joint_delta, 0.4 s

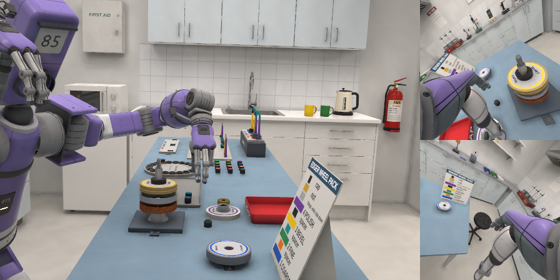R joints 38 133 44 114 -56 80 -132, 370 -198 364, 0 0 -100, 100 0 0, 96, tips 15 -12 123, 21 106 124, 4 106 125, -13 107 122. L joints 104 86 -53 111 112 -74 -23, 442 315 132, -1 -3 -100, -65 76 -2, 96, tips 15 12 123, 23 -102 126, 6 -106 125, -10 -40 65. Torso joints 347. Base. Camera 1038 -720 427, -47 87 -17, 88 48 3

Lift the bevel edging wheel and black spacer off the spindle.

L527504544671489506688500t500500500i500496498m500500500r500500501 B500500500
